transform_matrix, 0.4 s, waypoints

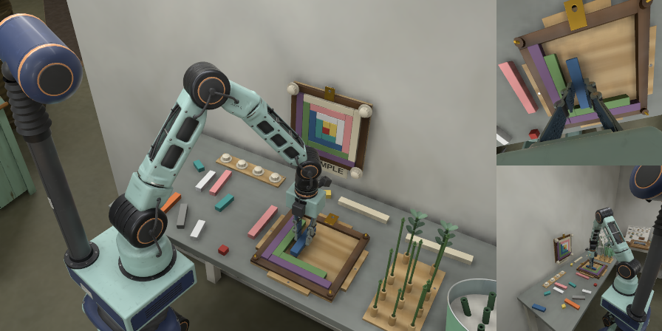R 434 -196 50, 0 0 -100, 18 -98 0, 22. Base. Camera -401 -804 1205, 54 53 -65, 68 -73 -3
matrix: 0.984 0.178 0.001 0.434 0.178 -0.984 0.000 -0.196 0.001 0.000 -1.000 0.050; gripper: 0.022
base: 0.000 0.000 0.000

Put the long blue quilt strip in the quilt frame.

matrix: 0.984 0.179 0.002 0.431 0.179 -0.984 0.000 -0.196 0.002 0.000 -1.000 0.038; gripper: 0.033
